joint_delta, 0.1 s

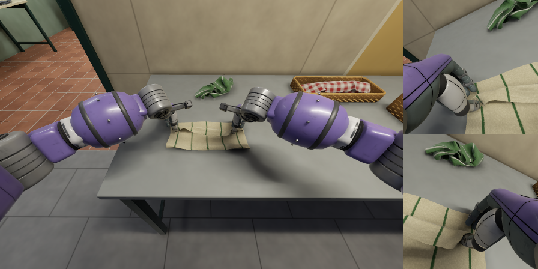R joints 94 39 -78 96 37 -72 79, 601 -129 20, 0 13 -99, 97 -25 -3, 22, tips 15 28 125, 21 66 126, 4 65 125, -12 66 121. L joints 91 34 -73 93 35 -74 77, 610 106 21, 0 -13 -99, -97 -24 3, 17, tips 15 -30 124, 21 -62 126, 4 -62 125, -12 -63 122. Torso joints 384. Base. Head 0 49. Camera 179 0 460, 66 0 -75, 0 -100 0

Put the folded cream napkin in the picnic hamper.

R501496501488503505493510t500494500i500505500m500506500r500506500 L502496501488502506494510t500506500i500494500m500494500r500494500
